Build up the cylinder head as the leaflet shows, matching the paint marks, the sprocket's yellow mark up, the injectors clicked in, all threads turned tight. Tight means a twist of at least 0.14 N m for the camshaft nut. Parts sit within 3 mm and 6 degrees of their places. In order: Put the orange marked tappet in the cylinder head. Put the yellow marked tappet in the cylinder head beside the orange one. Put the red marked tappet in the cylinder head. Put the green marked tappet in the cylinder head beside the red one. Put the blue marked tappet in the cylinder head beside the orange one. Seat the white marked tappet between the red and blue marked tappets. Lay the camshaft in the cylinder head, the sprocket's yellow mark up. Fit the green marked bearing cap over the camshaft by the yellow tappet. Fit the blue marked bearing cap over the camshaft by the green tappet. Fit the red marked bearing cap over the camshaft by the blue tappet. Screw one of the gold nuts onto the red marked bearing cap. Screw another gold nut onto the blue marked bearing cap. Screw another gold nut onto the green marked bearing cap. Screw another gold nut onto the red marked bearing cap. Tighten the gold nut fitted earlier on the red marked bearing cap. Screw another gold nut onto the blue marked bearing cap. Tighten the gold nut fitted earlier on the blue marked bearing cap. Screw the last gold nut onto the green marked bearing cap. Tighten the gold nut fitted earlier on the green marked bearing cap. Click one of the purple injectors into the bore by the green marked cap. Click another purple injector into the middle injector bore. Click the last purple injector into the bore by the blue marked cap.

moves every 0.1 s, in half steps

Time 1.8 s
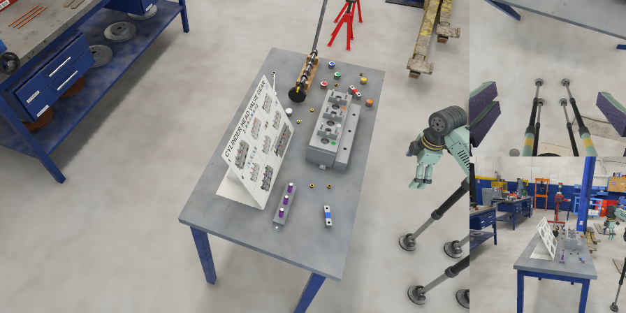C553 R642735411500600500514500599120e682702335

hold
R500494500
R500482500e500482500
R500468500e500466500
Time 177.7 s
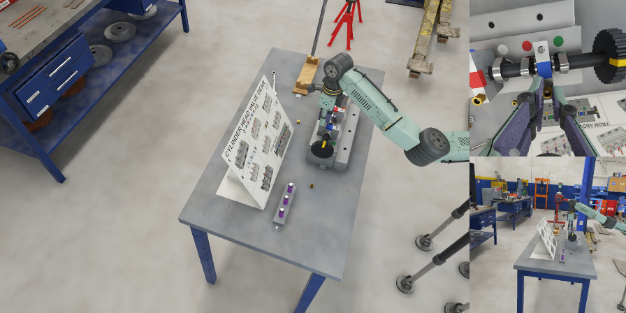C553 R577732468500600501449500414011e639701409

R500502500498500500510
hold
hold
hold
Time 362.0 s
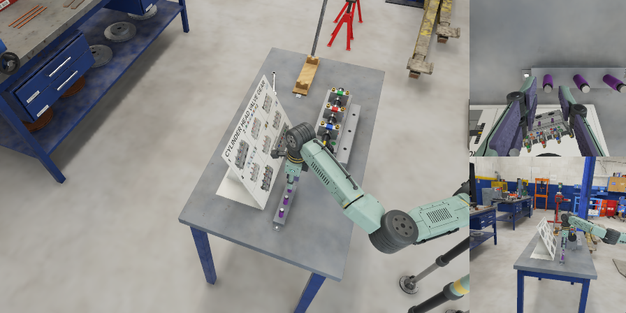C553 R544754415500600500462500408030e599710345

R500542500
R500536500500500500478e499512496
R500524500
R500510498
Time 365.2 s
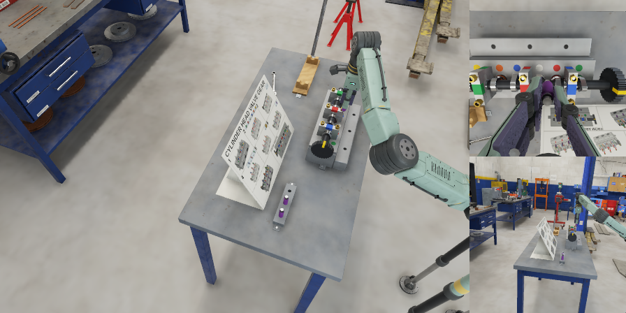C553 R598716477500600499462499407014e602683390

R576500588e522494581
R578500588e525498584
R578504588e530498583
R573512583e531500577
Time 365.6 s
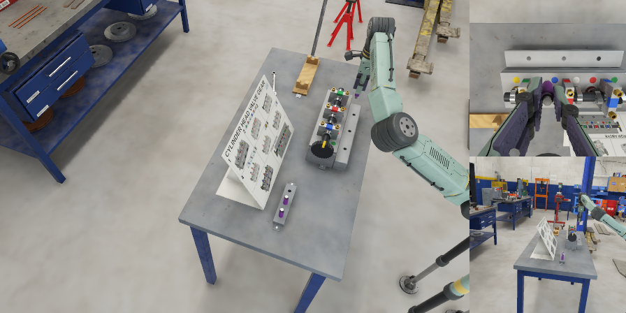C553 R614716496500600499462499407014e608682408

R559522565e525508561
R539532544e512514538
R516546520e495520511
R504562507e484526496
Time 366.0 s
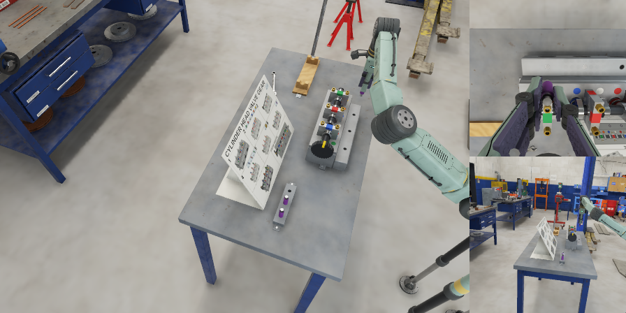C553 R621725504500600500462500407014e611684418

R500576500e478532491
R498582500e476534490
R498568500e481528493
R500546500
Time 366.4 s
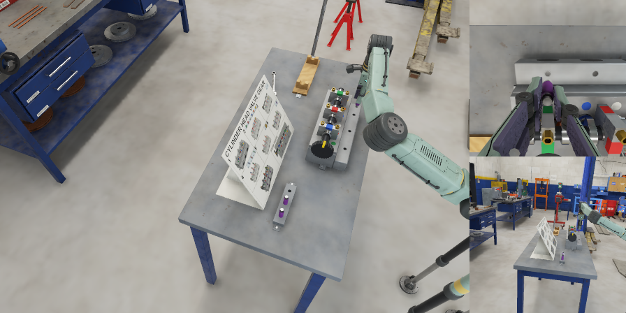C553 R621740504500600500462500407014e607691416

R502522499
hold
R498500500
hold
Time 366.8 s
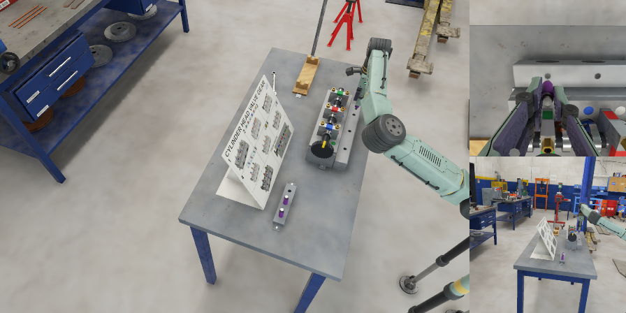C553 R621742504500600500462500407014e606692416

hold
hold
R500510500
R500524500
R500532500
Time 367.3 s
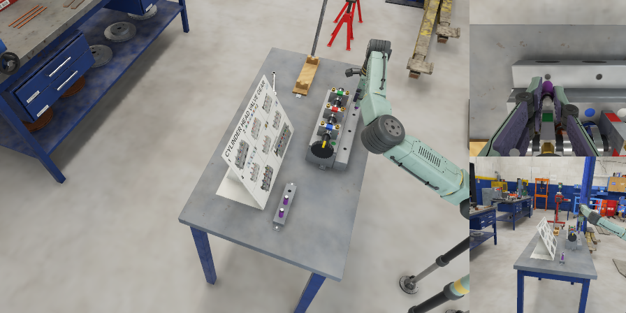C553 R621743504500600500462500407014e605694416

R500534500
R500532500e495510497
R500532500e495510495
R500528500e495510495
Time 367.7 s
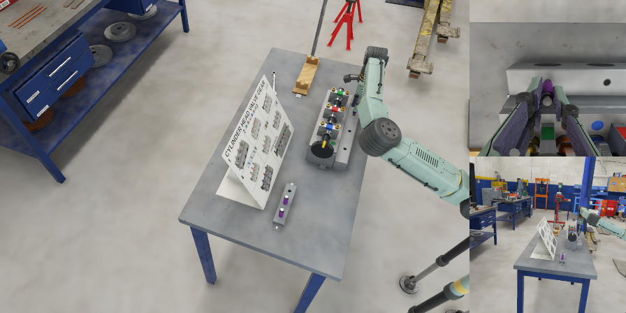C553 R621751504500600500462500407014e604697416

R500530500e495512497
R500528500
R500532500500500500500
R500534500
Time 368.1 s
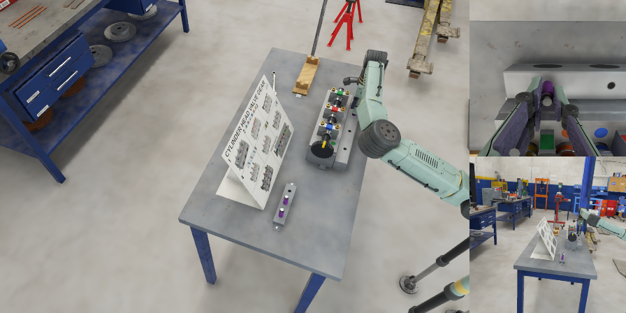C553 R621754504499600501462501407014e603698416

hold
hold
R500524500
R500514502
R500504500
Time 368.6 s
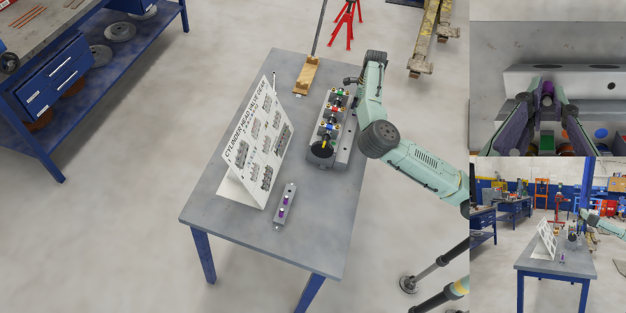C553 R621754504500600500462500407014e603698416

R500498500
R500496500
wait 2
R500496500500500500510
hold
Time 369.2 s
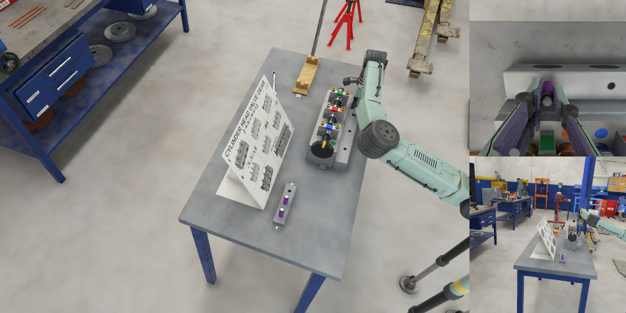C553 R621754504500600500462500407015e603698415

hold
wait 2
R500500500
hold
hold
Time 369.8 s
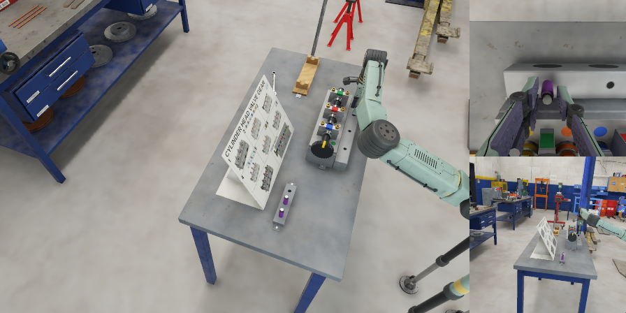C553 R621753504500600500462500407024e603698415

R500480500
R500454500e510474500
R500424500e518460502
R500408500e521458505
